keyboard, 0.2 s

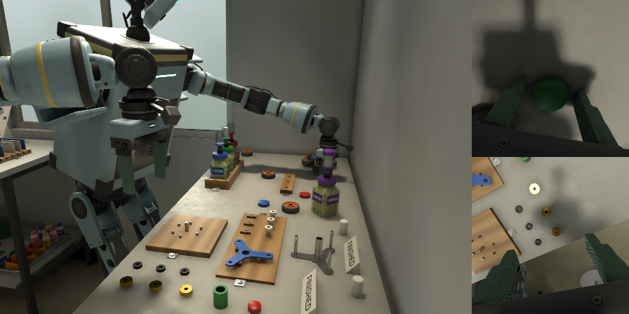R -173 230 628, 0 100 1, -43 1 -90, 80. L 366 480 1340, 0 100 -1, -64 -1 -77, 58. Base. Camera 494, 0 28 96, 100 0 0

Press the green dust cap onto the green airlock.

L> w1 k1 x30
